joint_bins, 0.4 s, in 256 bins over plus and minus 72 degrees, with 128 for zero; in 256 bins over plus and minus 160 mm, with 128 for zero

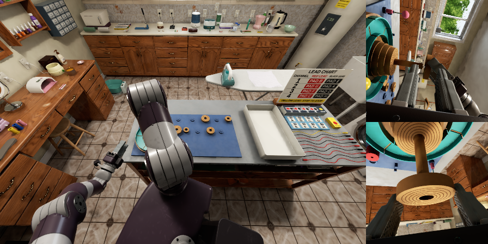R joints 46 -12 67 102 -11 -20 6, 351 -469 221, 51 -43 -74, 65 76 0, 80. L joints -37 53 53 50 -52 -75 -71, 407 -281 194, 6 -100 0, 0 0 100, 28. Torso joints 805. Base. Head -69 52. Camera -32 -72 854, 22 -57 -79, -93 -36 0

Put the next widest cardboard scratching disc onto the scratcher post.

128 130 130 127 129 126 127 210 128 128 128 128 128 128 128 77 128 128 128 128 128 128
